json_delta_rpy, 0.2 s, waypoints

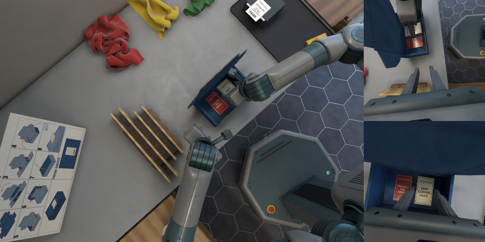R 587 170 789, 24 5 -97, 21 -98 0, 66. L 491 370 895, 18 -22 -96, -97 -20 -14, 34. Base. Camera 492 464 1858, 9 -6 -99, -52 -85 0

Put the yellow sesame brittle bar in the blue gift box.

{"right": {"position": {"x": -0.7, "y": -4.6, "z": 65.5}, "rotation": {"roll": 0.0, "pitch": 0.0, "yaw": 0.2}}, "left": {"position": {"x": -0.3, "y": 0.1, "z": 0.3}}, "base": {"forward": -0.1, "left": 0.1, "turn_left": 0.0}}
